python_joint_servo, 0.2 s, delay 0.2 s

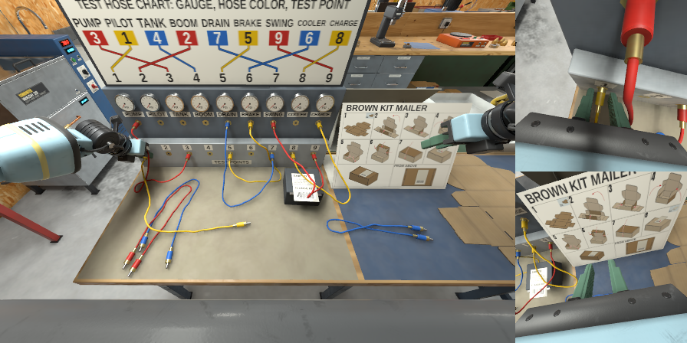R joints 126 81 -100 113 -103 68 -145, 504 -439 262, 57 0 -82, 0 -100 0, 27. L joints 106 52 -111 74 -103 39 -148, 661 425 84, 57 0 -82, 0 -100 -1, 27. Torso joints 479. Base. Head 0 47. Camera 142 0 550, 68 0 -73, 0 -100 0
right.servo_j([2.196, 1.419, -1.745, 1.979, -1.794, 1.181, -2.537])
right.gripper.move(0.027)
left.servo_j([1.856, 0.907, -1.937, 1.283, -1.795, 0.672, -2.588])
left.gripper.move(0.027)
torso.move(0.479)
base.move(0.000, 0.000, 0.000)
head.move(0.001, 0.819)

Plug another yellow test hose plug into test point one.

right.servo_j([2.196, 1.420, -1.745, 1.980, -1.795, 1.181, -2.537])
left.servo_j([1.911, 0.963, -1.931, 1.377, -1.813, 0.733, -2.563])
head.move(0.000, 0.818)
